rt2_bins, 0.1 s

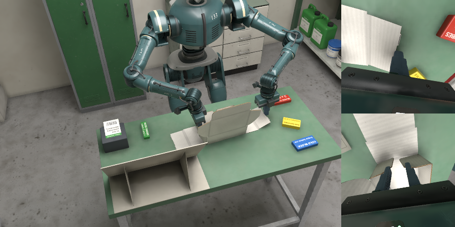R 484 -143 895, -5 13 -99, -100 -3 4, 34. L 470 222 855, 3 8 -100, -5 100 8, 0. Base. Camera 1575 -506 2122, -70 15 -70, 26 96 -6

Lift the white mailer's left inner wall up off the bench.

0 128 128 128 128 128 128 172 129 126 129 114 129 128 255 128 128 128
